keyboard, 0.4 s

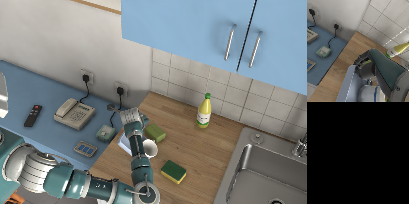R -47 1095 989, -16 98 8, 45 0 89, 0, tips 15 40 123, 25 52 124, 7 53 125, -10 42 56, -22 41 51. Camera 2096, 3 68 73, 100 -4 0

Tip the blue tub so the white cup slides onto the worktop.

> d6 r25 s11 i7 j14 ring 0 1 -1
